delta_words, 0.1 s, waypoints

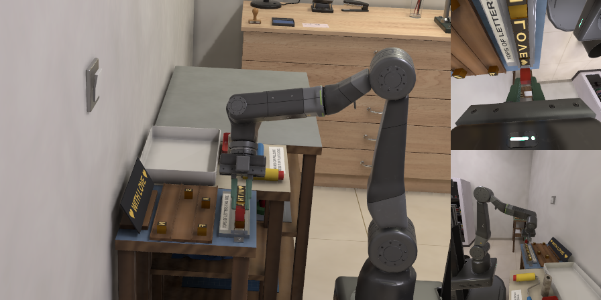R 71 830 1622, -2 84 -55, 100 0 -4, 21. Base. Camera 1711, 2 39 92, 100 -4 0

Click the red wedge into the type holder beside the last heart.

R down 10 tipaway 0 close 21 B500501500
